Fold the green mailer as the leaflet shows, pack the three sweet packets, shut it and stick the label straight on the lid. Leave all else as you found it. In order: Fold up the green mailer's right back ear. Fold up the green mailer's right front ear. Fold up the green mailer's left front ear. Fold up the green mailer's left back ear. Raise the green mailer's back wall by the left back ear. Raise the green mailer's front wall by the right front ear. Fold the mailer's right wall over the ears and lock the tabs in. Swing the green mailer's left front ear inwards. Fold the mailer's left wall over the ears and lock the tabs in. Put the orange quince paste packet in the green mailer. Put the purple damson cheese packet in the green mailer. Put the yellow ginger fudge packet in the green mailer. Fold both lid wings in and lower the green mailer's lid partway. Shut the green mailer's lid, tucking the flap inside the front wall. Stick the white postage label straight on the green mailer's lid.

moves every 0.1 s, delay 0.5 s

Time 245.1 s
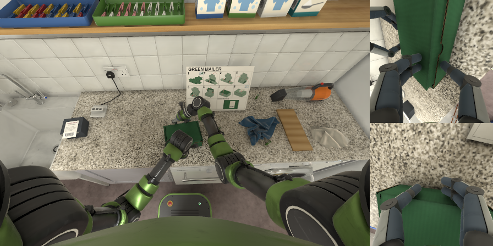C560 R492708375479595521593513536040t500471646i512527646m488528647e544647286 L492701334488580559514561422037t500527646i512473647m488473647e444656246 E500560

L500501499500500499500i500503499m500502500
hold
hold
Lm500502500
R500498499 L500498497
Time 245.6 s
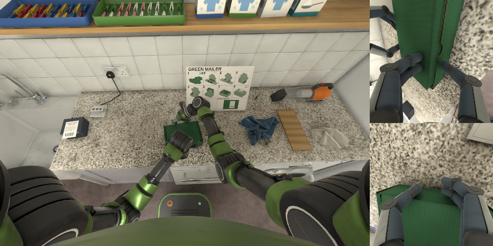C560 R492708375479595521593513536040t500471646i512527646m488528647e543647286 L492702334488580559514560422036t500527646i512473647m488474646e444656246 E500560

R500485501 L502485490
R499470503499500499500 L500470483
R502462498496503496500 L480467485503500501500i500499500m500500501
R506462491492507492500 L453474492507500502500m500499500
R509465485488509489500 L431483500510500502500
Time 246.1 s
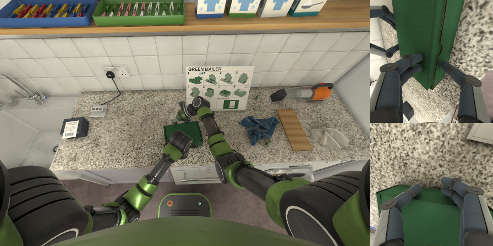C560 R492708375479595521593513536040t500471646i512527646m488528647e543647286 L492702334489580559515560422035t500527646i512474647m488474646e444656246 E500560

R511467481487510488500 L421488504511500502500m500499500
R513471476488510489500 L418491507510500502500
R515477471489509490500 L417493510509499503500
R516486465492506493500 L418495512508499503500
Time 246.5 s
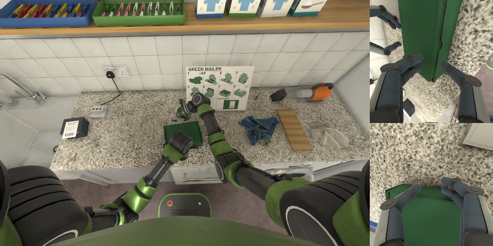C560 R492701375480596520593512535040t500471646i512527646m488528647e543646287 L491695330489579560515561422034t500527646i512476646m488476646e442656243 E500560

R515495462 L419496513508499503500
R512505459 L419497514507499502500
R507510458 L418499514506499502500
R502514458 L417500513506499502500
